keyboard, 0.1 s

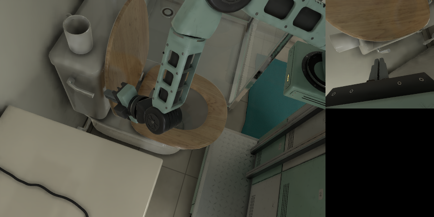R -72 736 400, -68 50 53, 40 86 -31, 2. Camera 1548, 11 89 44, 99 -13 0

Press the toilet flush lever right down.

> d9 r6 s3 z31
